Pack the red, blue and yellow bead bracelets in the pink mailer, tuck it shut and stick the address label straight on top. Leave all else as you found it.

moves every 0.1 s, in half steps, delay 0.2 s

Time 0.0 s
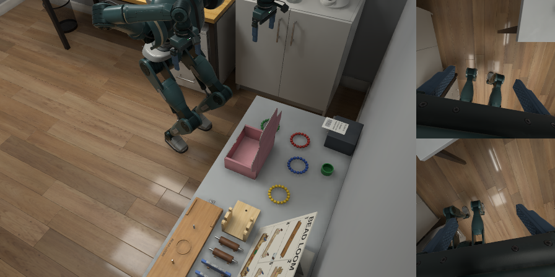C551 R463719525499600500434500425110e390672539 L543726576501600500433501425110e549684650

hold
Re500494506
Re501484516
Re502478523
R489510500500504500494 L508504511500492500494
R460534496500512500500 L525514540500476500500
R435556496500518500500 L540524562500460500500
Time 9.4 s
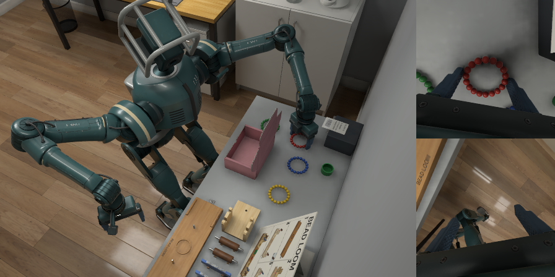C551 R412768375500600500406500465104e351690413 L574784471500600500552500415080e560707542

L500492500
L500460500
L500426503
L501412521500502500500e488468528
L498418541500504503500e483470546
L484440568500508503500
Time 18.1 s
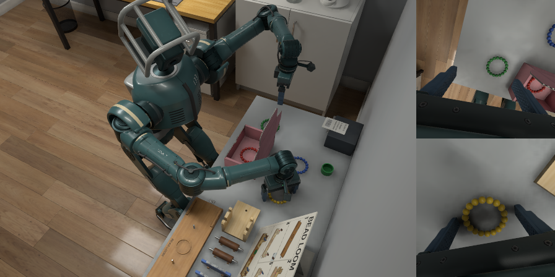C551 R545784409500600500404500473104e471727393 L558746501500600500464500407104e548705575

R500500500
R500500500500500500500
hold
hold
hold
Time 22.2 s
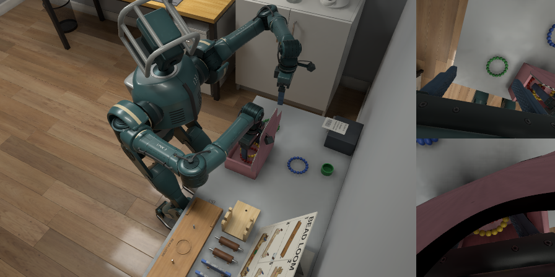C551 R522773453500600501441501419080e473719395 L558746501500600500464500407104e548705575

hold
hold
hold
R500500500499500501524
hold
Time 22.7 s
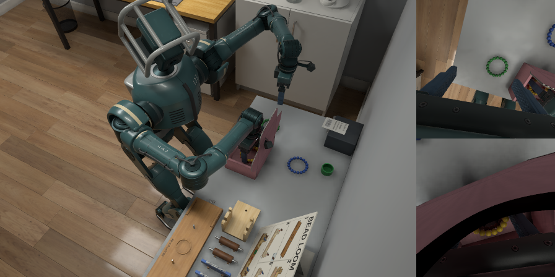C551 R522780453500600501442501419080e473722395 L558746501500600500464500407104e548705575

hold
hold
hold
hold
R499482501 L519506491500496500500
R499448501 L553520471500488500500
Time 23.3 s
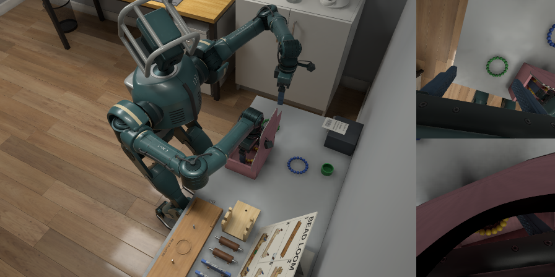C551 R522780453500600500442500419104e473722396 L558746501500600500464500407104e548705575

R500424500 L573532452501484501500
R500418500 L569536436500484500500e528482431
R486428491 L555536422500488500500e527480421
R461444474 L546534415500488497500
R447460451 L535534409500488497500
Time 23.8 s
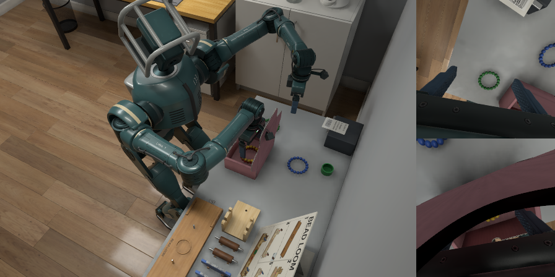C551 R522766453500600500441500419104e473715396 L570751492499600500473500404104e553702565

R446466432 L523534406499488499500
R451466423500498500500 L512534403499488499500
R458466418e430484450 L502534401499488499500
R464464416 L489534402500488500500
R467466413 L477532403500486500500
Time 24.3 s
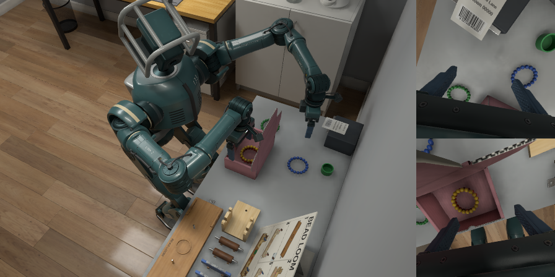C551 R511755442500600500441500419104e460710384 L578760470500600500483500402104e559701540

R468470412 L462534409499482499500
R465474412 L448534420499478499500e487504429
R461476413e421480476 L453528442497480500500
R457476414497500500500e420478480 L475512471
R466480436e439492486
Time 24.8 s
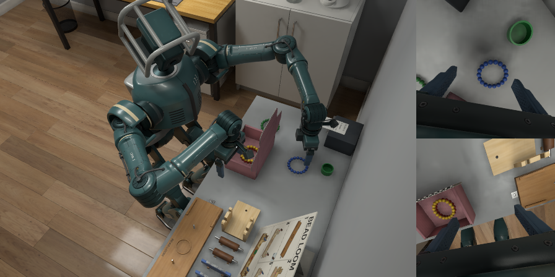C551 R501746417500600500442500419104e441708374 L571770443500600501499501400104e557704516

R484492469 L501498501500500500500
L501500501
hold
hold
L500520500
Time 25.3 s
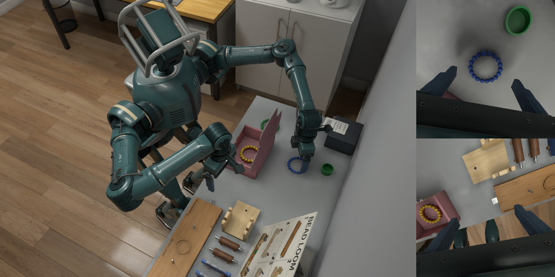C551 R494742403500600500442500418104e428706371 L568771440500600500504500400104e557704513

L500542500
L500548500
L500540500
L500534500
L500530500
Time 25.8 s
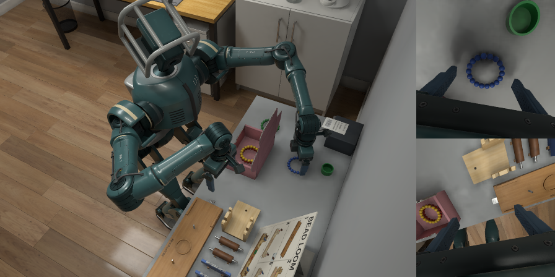C551 R494742403500600499442499419104e428706371 L568778440500600500504500400104e557707513

L500516500
L500506500
L500500500
hold
L500500500500500500473
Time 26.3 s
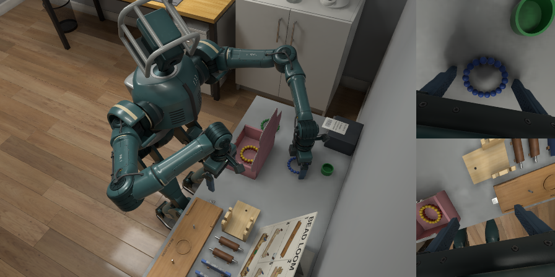C551 R494742403500600499442499419104e428706371 L567784440500600500504500400104e558710512

hold
hold
hold
hold
hold
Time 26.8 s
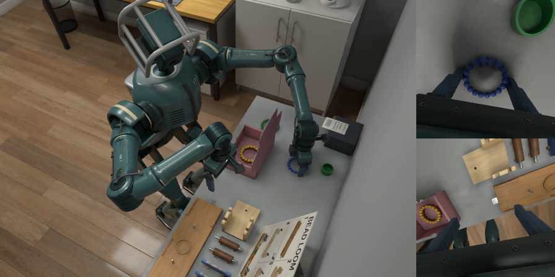C551 R494742403500600499442499419104e428706371 L568784440500600500504500400080e558710512

L500492500
L500462500
L503428503
L512414516e495456518
L525418532500502500500
L538438557500504500500
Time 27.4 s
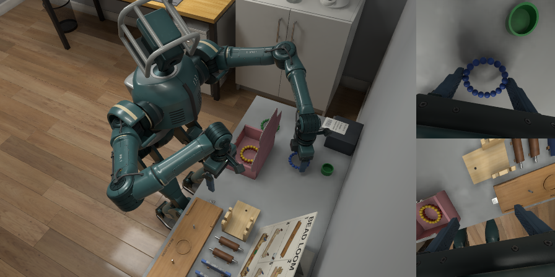C551 R494742403500600499442499419104e428706371 L568776440500600500504500400080e557707513

L544460580500506500500
L537474597500506500500
L526480602501506501500
L509484605501506501500e495496599
L493484606501506501500e488496603
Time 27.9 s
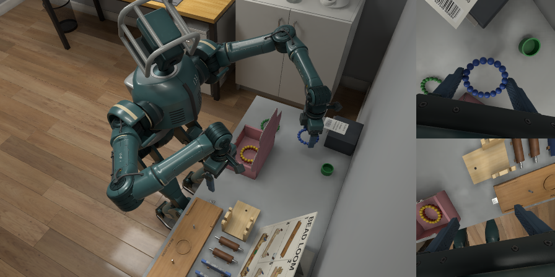C551 R494742403500600499442499419104e428706371 L578761460500600499499499400080e559701530

L475484604501508499500
L460486597501510499500
L442490586501510501500
L425490575501510501500
L410490553501512501500
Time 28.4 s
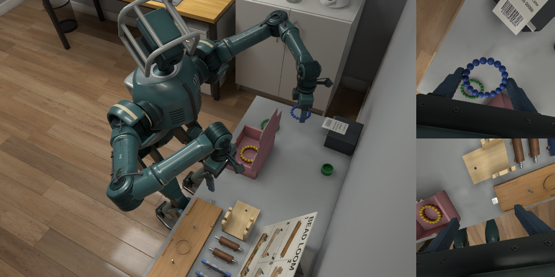C551 R494742403500600499442500419104e428706371 L572757487501600499492499400080e555702558

L400492529501512501500e481502535
L397498499501512501500e493486504
L397500474501512501500
L405504450501510501500
L417508430501510501500
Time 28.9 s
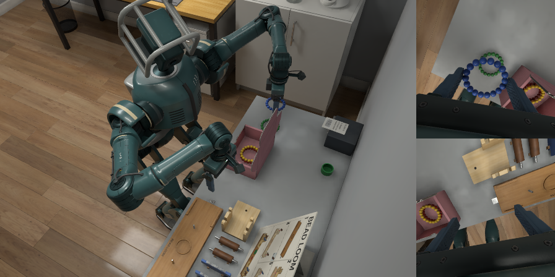C551 R494742403500600499442499419104e428706371 L547755495501600500481500402080e550704572

L430510415499510501500e521452394
L440510405499508501500e515456386
L451512400499506501500e508466379
L461514393499508501500e503480376
L470516390499510501500e496490380
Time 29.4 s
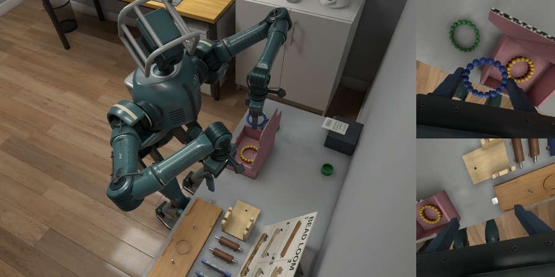C551 R494742403500600499442499419104e428706371 L529757478501600500473501404080e554693549

L478516396499508501500
L486510433499506501500
hold
L499500496
hold
